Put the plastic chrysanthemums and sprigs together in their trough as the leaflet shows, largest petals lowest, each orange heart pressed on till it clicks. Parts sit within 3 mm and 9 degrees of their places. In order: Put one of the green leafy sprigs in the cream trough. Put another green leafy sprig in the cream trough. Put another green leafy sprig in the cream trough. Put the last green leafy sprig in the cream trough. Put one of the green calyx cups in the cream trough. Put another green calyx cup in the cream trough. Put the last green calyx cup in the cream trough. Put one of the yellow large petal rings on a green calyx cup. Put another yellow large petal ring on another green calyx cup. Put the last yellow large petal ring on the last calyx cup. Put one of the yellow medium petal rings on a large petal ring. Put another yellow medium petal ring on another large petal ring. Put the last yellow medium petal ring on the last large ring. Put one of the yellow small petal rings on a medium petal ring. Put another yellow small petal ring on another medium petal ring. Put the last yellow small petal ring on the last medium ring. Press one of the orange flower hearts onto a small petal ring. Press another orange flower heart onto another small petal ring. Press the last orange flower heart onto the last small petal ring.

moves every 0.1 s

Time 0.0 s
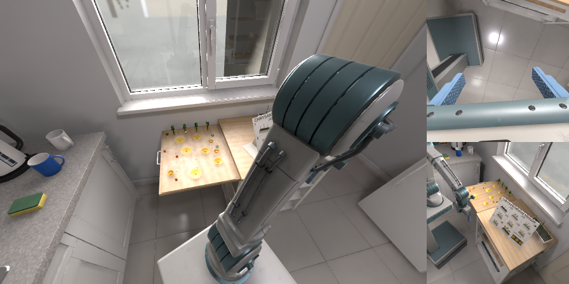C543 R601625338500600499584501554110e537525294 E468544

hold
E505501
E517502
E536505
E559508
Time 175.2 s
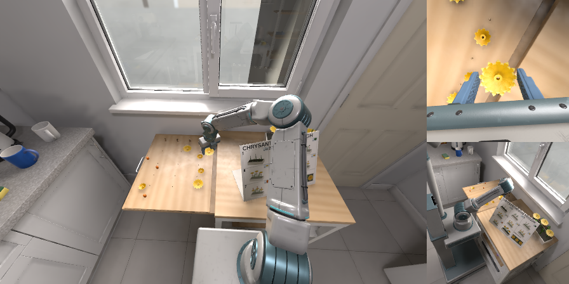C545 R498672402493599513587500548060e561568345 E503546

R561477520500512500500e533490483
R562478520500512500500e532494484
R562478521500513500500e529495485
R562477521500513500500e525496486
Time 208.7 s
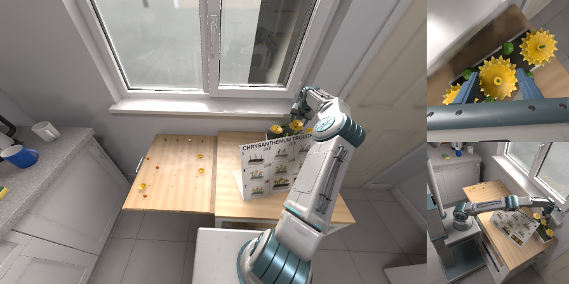C545 R629647434521594525579498439060e593577335 E503546

R500506500
R500506500
R500506500
R500506500500500500511
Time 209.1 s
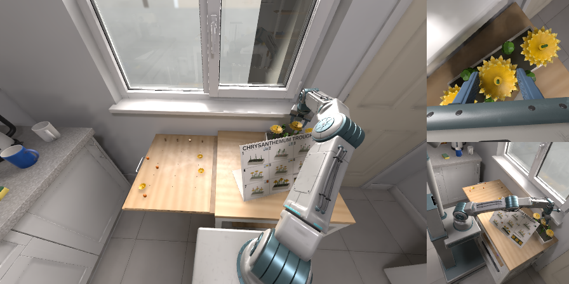C545 R629649434521594525579498439060e593578336 E503546

hold
R500501500
hold
hold
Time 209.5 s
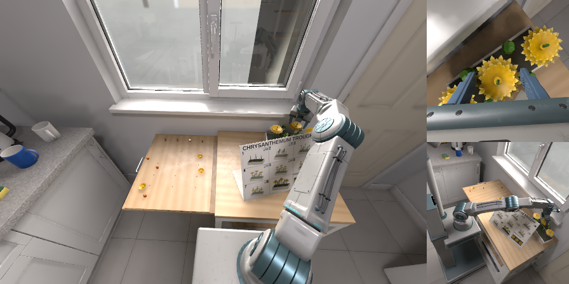C545 R629651434521594525579498439071e593578336 E503546

R500490500
R499480499
R495470499
R489469499500498500500
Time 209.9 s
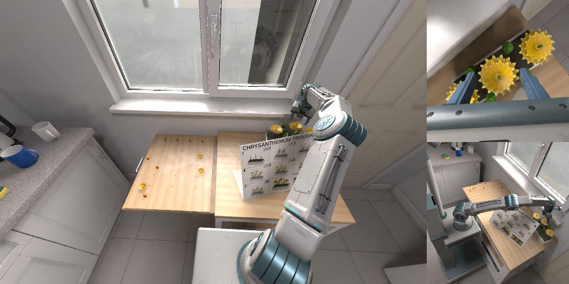C545 R628642434521594525580499439071e592575335 E503546

R475477497500495500500
R461489494499492501486
R447501492498490501500e491475488
R438510491498488501500e490477489
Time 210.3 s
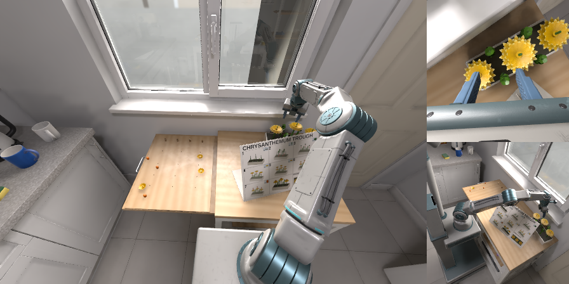C545 R610639432517595526586498450057e588565331 E503546

R435515490498487501500e488481492
R435516490498487501500
R435517491498487501500
R435517491499487501500
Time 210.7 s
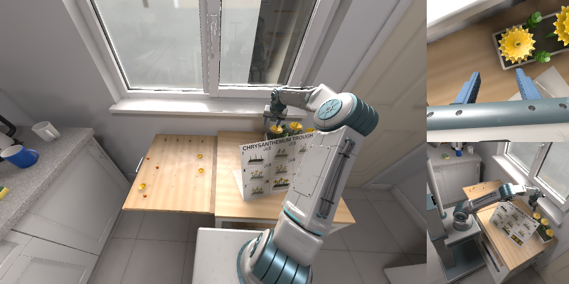C545 R583645428511596527594498467057e582558329 E503546

R435518490499487502500
R436518490498487501500e485497506
R436519491498487501500e485501509
R436519491498487501500e482502511
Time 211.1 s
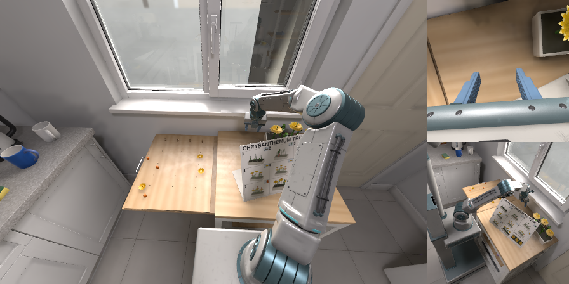C545 R556653423505596527599499486057e575556331 E503546

R435519490498487501500e480503512
R436519490498487500500e478505514
R436519491498487500500e477508515
R436519491498487501500
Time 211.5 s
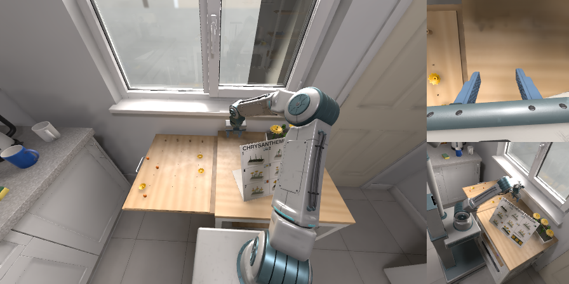C545 R528661419500597524600499505057e566558337 E503546

R436520490498487501500
R437521490498487500500
R437521491499487500500
R438522491499488500500e470519517
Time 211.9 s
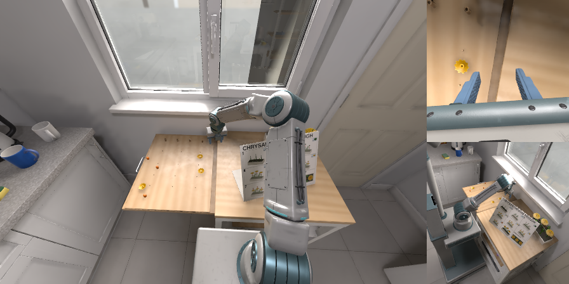C545 R502670415495598521597499523057e553563343 E503546

R440525491498488500500e470523517
R445529491498489500500e470526517
R458532494499491500500
R472533496500494500500
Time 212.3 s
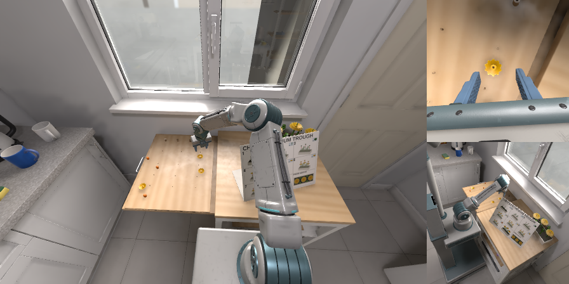C545 R483681412493598518593500536057e541574350 E503546

R487529498
R496521499
R500511500
hold
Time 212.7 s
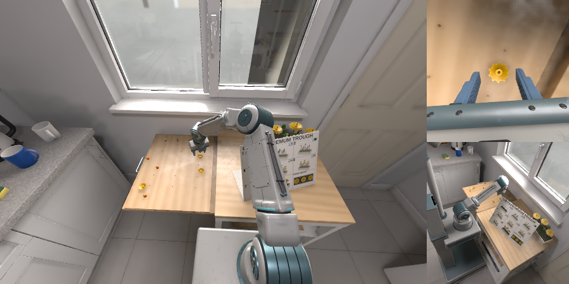C545 R479690411493598518592500538057e537580353 E503546

hold
hold
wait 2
R501509500
R502517500
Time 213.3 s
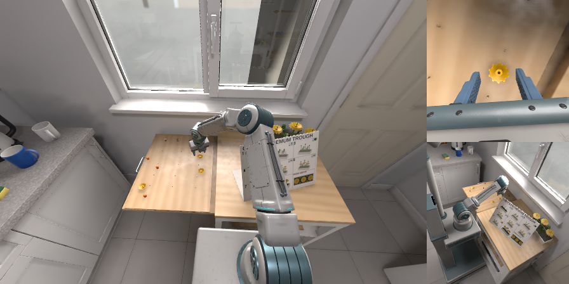C545 R479691411493598518592500538057e537580353 E503546

R501520501
R500515501500500501500
R500509500
R501504500
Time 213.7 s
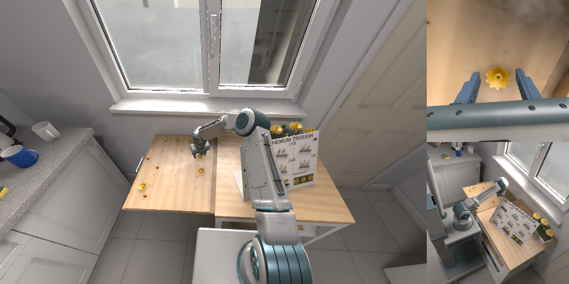C545 R480698411492598518592501538057e536584355 E503546

R500502500
hold
hold
R500499499500500500460
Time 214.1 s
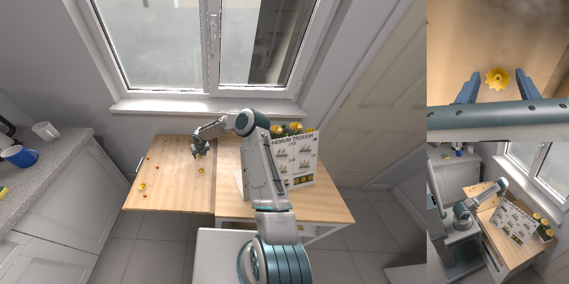C545 R480699411492598518592500538057e536585355 E503546

R500499499500500500460
R500500500500500500460
R500500501500500500490
R500500500500500500490
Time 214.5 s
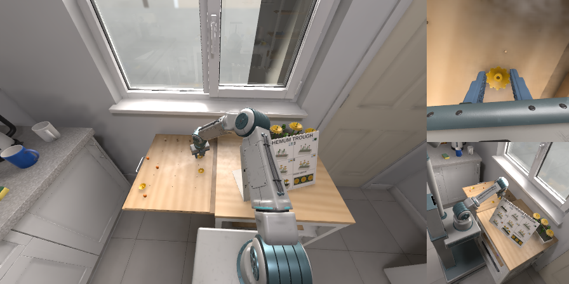C545 R479698411492598518592500538039e536585355 E503546

R500500500500500500490
hold
hold
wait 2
R501490500
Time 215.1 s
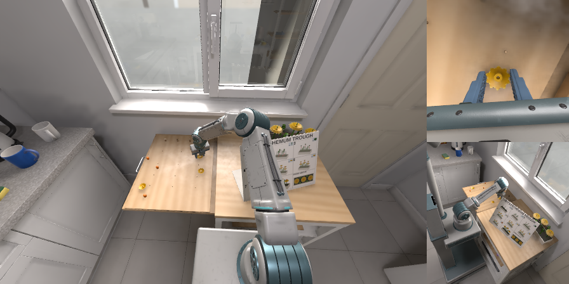C545 R479698411492598518592500538039e536585355 E503546

R503480500e508489496
R511469502500501500500e515482493
R522464504500503500500e521477491
R538462507500505500500e529474488
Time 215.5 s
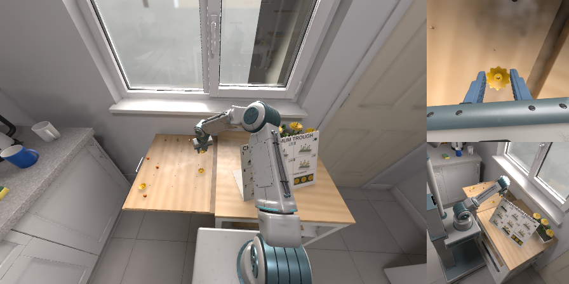C545 R486685413493598519593500536039e541577352 E503546

R550465509500506500500e535476487
R558469511499507500500e538480486
R560471512499507500500e536483486
R560474511500507500500e535487485
